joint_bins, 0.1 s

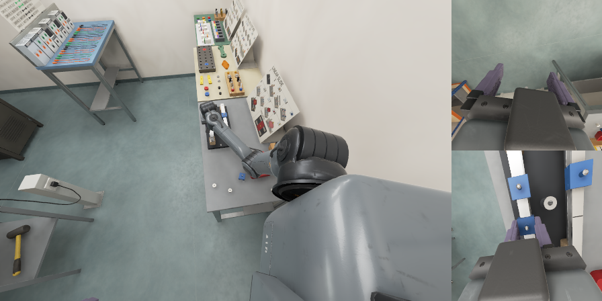R joints 8 16 36 85 16 -85 16, 405 -647 925, 11 -28 -95, -93 -36 0, 33. L joints 29 -2 14 75 -32 -106 20, 580 275 968, 0 0 -100, 0 -100 0, 94. Torso joints 557. Base. Head -77 60. Camera 175 -65 1674, 11 -49 -87, -98 -22 0

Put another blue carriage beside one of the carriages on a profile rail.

129 128 128 127 128 128 128 128 128 128 128 128 128 128 128 255 128 128 128 128 128 128
